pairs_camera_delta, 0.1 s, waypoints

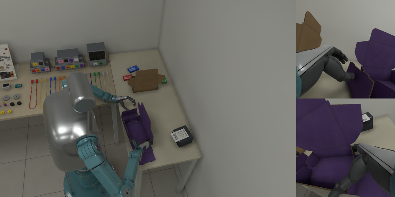R -58 295 1744, -38 -31 87, 92 1 40, 96, tips 17 -35 109, 21 124 112, 4 126 112. L -133 69 1881, 64 76 -11, -76 65 1, 46, tips 15 -16 124, 21 -76 125, 4 -77 125. Base. Camera 2387, 6 -63 -78

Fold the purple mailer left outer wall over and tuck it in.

R: position x=-2 y=+8 z=+8 rotation rx=+0.2 ry=+1.7 rz=-0.9 thumb thumb_x=-17 thumb_y=+15 thumb_z=+7 index index_x=-1 index_y=-5 index_z=+2 middle middle_x=+0 middle_y=+0 middle_z=+0 | L: position x=+3 y=+9 z=-15 rotation rx=+9.9 ry=+16.2 rz=+6.1 grip=+2 thumb thumb_x=+2 thumb_y=+2 thumb_z=+0 index index_x=+0 index_y=+0 index_z=+1 middle middle_x=+0 middle_y=+0 middle_z=+0 | base forward=+0 left=+1 turn_left=-0.1
